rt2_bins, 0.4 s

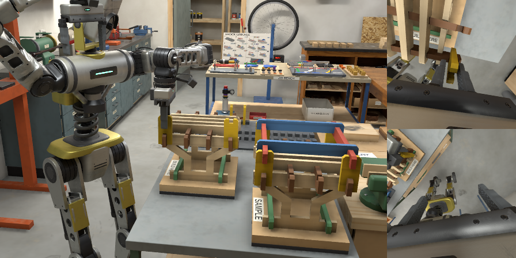R 300 -200 491, 0 0 -100, 0 -100 0, 110. L 427 -8 247, -1 -1 -100, 55 -83 0, 25. Base. Camera 1329 -901 661, -62 71 -32, 75 66 1

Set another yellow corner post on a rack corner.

0 128 128 128 128 128 128 0 128 128 146 128 128 128 198 128 128 128
